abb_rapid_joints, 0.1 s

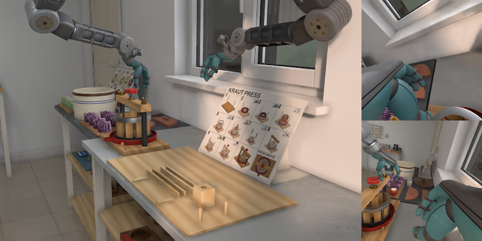R joints 0 41 -39 113 41 -32 17, 400 -67 313, -3 45 -89, 87 45 20, 20, tips 15 29 124, 23 64 125, 6 64 126, -10 40 66. L joints 14 45 -45 97 24 -43 30, 507 237 250, 1 0 -100, -96 27 -1, 52, tips 15 -20 124, 24 -86 125, 6 -86 125, -10 -41 66. Torso joints 762. Base. Camera -1045 -234 466, 96 18 -22, 18 -98 0
T_ROB_R: MoveAbsJ [-0.5,40.9,-39.3,113.3,40.5,-32.0,17.4], vmax, fine, tool0;
T_ROB_R: g_MoveTo 19.9;
T_ROB_R: Set_thumb [15.0,29.3,124.4];
T_ROB_R: Set_index [23.2,63.8,125.4];
T_ROB_R: Set_middle [6.1,64.4,125.5];
T_ROB_R: Set_ring [-9.9,40.2,65.9];
T_ROB_L: MoveAbsJ [14.4,45.0,-44.7,96.8,24.0,-43.1,30.3], vmax, fine, tool0;
T_ROB_L: g_MoveTo 51.7;
T_ROB_L: Set_thumb [14.5,-19.7,123.8];
T_ROB_L: Set_index [24.1,-86.2,125.3];
T_ROB_L: Set_middle [5.9,-86.5,125.5];
T_ROB_L: Set_ring [-9.8,-40.6,66.2];
Set_torso [761.6];
Set_base [0.0,0.0,0.0];

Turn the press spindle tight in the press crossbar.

T_ROB_R: MoveAbsJ [-0.5,40.8,-39.3,113.4,40.5,-32.0,17.4], vmax, fine, tool0;
T_ROB_R: Set_thumb [14.9,29.0,124.3];
T_ROB_R: Set_index [23.5,63.2,125.1];
T_ROB_R: Set_middle [6.1,64.6,125.6];
T_ROB_R: Set_ring [-9.9,40.2,66.0];
T_ROB_L: MoveAbsJ [10.5,45.7,-43.9,100.4,19.9,-44.0,33.8], vmax, fine, tool0;
T_ROB_L: g_MoveTo 62.2;
T_ROB_L: Set_thumb [22.5,-8.7,124.8];
T_ROB_L: Set_index [24.1,-85.6,125.3];
T_ROB_L: Set_middle [5.9,-86.7,125.5];
T_ROB_L: Set_ring [-9.9,-40.6,65.5];
